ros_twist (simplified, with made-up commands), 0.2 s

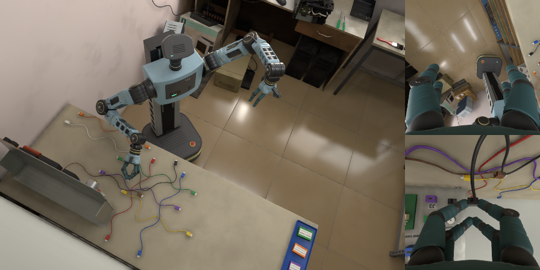R 375 -476 111, 58 -61 -54, 73 68 0, 12, tips 19 -13 130, 19 15 130, -19 5 129, -19 -5 130. L 454 299 461, 0 0 -100, 0 -100 0, 112, tips 19 66 131, 19 -66 131, -19 -66 131, -19 66 131. Base. Camera 995 -529 1730, -35 30 -89, 52 85 8

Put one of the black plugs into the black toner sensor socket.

right_twist: {linear: {x: -0.001, y: 0.001, z: -0.002}, angular: {x: 0.00, y: 0.01, z: -0.02}}
right_gripper: {position: 0.000}
right_thumb: {thumb_x: 0.000, thumb_y: 0.000, thumb_z: 0.000}
right_index: {index_x: 0.000, index_y: 0.000, index_z: 0.000}
right_middle: {middle_x: 0.000, middle_y: 0.000, middle_z: 0.000}
right_ring: {ring_x: 0.000, ring_y: 0.000, ring_z: 0.000}
left_twist: {linear: {x: -0.001, y: -0.002, z: 0.001}, angular: {x: 0.00, y: 0.00, z: 0.00}}
left_gripper: {position: 0.112}
left_thumb: {thumb_x: 0.000, thumb_y: 0.000, thumb_z: 0.000}
left_index: {index_x: 0.000, index_y: 0.000, index_z: 0.000}
left_middle: {middle_x: 0.000, middle_y: 0.000, middle_z: 0.000}
left_ring: {ring_x: 0.000, ring_y: 0.000, ring_z: 0.000}
cmd_vel: {linear: {x: -0.048, y: -0.001}, angular: {z: -0.51}}
